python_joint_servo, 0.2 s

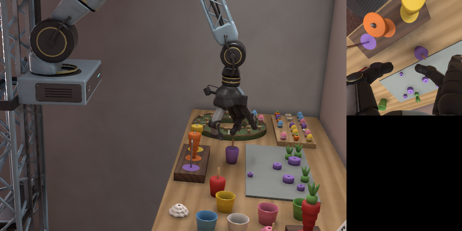R joints -4 37 -7 118 10 26 -57, 626 -14 120, -1 0 -100, 68 74 -1, 52, tips 0 -39 160, 30 120 161, 0 36 162, -30 125 157. Torso joints 583. Base. Camera 415 -1494 636, 2 96 -29, 100 -1 3
arm.servo_j([-0.071, 0.649, -0.118, 2.058, 0.166, 0.454, -1.001])
arm.gripper.move(0.052)
arm.move_thumb(0.000, -0.039, 0.160)
arm.move_index(0.030, 0.120, 0.161)
arm.move_middle(0.000, 0.036, 0.162)
arm.move_ring(-0.030, 0.125, 0.157)
torso.move(0.583)
base.move(0.000, 0.000, 0.000)

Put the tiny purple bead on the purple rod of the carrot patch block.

arm.servo_j([0.038, 0.730, -0.064, 1.959, 0.100, 0.455, -1.169])
arm.move_thumb(0.000, -0.039, 0.161)
arm.move_index(0.030, 0.123, 0.158)
arm.move_middle(0.000, 0.037, 0.162)
